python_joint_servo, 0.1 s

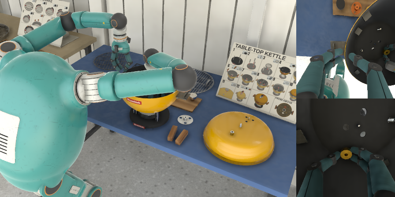R joints 96 99 -74 133 -87 84 -118, 374 -329 123, 0 -12 -99, 100 -7 1, 23, tips 0 -21 146, 12 20 147, -12 19 147. L joints 124 22 -66 87 -80 99 5, 403 -121 234, 0 -1 -100, 2 -100 1, 14, tips 0 16 145, 12 -15 146, -12 -15 146. Torso joints 404. Base. Camera -687 -912 987, 71 42 -57, 51 -86 -1
right.servo_j([1.681, 1.721, -1.284, 2.327, -1.524, 1.469, -2.059])
right.gripper.move(0.023)
right.move_thumb(0.000, -0.021, 0.146)
right.move_index(0.012, 0.020, 0.147)
right.move_middle(-0.012, 0.019, 0.147)
left.servo_j([2.164, 0.380, -1.145, 1.515, -1.402, 1.725, 0.087])
left.gripper.move(0.014)
left.move_thumb(0.000, 0.016, 0.145)
left.move_index(0.012, -0.015, 0.146)
left.move_middle(-0.012, -0.015, 0.146)
torso.move(0.404)
base.move(0.000, 0.000, 0.000)

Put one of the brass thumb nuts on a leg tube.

right.servo_j([1.653, 1.783, -1.276, 2.302, -1.458, 1.370, -2.181])
right.gripper.move(0.034)
right.move_thumb(0.000, -0.027, 0.146)
right.move_index(0.012, 0.026, 0.147)
right.move_middle(-0.012, 0.026, 0.147)
left.gripper.move(0.015)
left.move_thumb(0.000, 0.017, 0.145)
left.move_middle(-0.012, -0.016, 0.146)
